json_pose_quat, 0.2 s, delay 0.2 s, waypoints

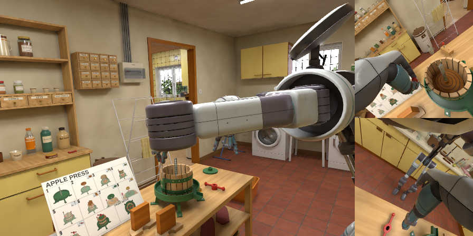R 545 -7 258, 0 0 -100, -99 -11 0, 86, tips 22 -14 152, 22 130 153, 8 54 93. L 657 370 278, 1 -1 -100, -100 -1 -1, 1, tips 22 -43 153, 24 -74 155, 9 -56 79. Camera -216 1003 628, 75 -65 -14, -66 -75 -5
{"right": {"position": [0.545, -0.007, 0.258], "rotation": [0.001, 0.746, -0.666, 0.002], "gripper": 0.086, "thumb": [0.022, -0.014, 0.152], "index": [0.022, 0.130, 0.153], "middle": [0.008, 0.054, 0.093]}, "left": {"position": [0.657, 0.370, 0.278], "rotation": [0.000, 0.712, -0.702, 0.010], "gripper": 0.001, "thumb": [0.022, -0.043, 0.153], "index": [0.024, -0.074, 0.155], "middle": [0.009, -0.056, 0.079]}}

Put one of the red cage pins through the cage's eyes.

{"right": {"position": [0.546, -0.007, 0.257], "gripper": 0.085, "index": [0.022, 0.129, 0.153], "middle": [0.008, 0.054, 0.094]}, "left": {"position": [0.657, 0.365, 0.270], "rotation": [0.003, 0.710, -0.704, 0.012], "gripper": 0.000, "thumb": [0.024, -0.056, 0.149], "index": [0.026, -0.061, 0.150], "middle": [0.009, -0.055, 0.080]}}
